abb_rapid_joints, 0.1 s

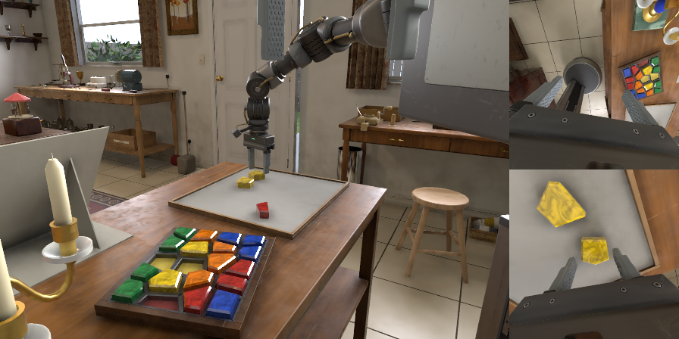R joints 72 87 -112 69 -52 12 -134, 276 -753 48, 0 0 -100, 51 -86 0, 66. L joints 147 19 -124 125 -49 37 -137, 401 148 418, 0 0 -100, 49 -87 0, 110. Torso joints 786. Base. Camera 506 419 406, -17 -94 -29, -98 18 0
T_ROB_R: MoveAbsJ [72.3,86.6,-111.7,69.1,-52.4,12.0,-133.9], vmax, fine, tool0;
T_ROB_R: g_MoveTo 66.4;
T_ROB_L: MoveAbsJ [147.4,18.8,-124.0,125.2,-48.8,37.3,-136.9], vmax, fine, tool0;
T_ROB_L: g_MoveTo 110.0;
Set_torso [785.7];
Set_base [0.0,0.0,0.0];

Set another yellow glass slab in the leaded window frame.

T_ROB_R: MoveAbsJ [70.6,85.6,-112.5,68.2,-49.9,12.8,-133.0], vmax, fine, tool0;
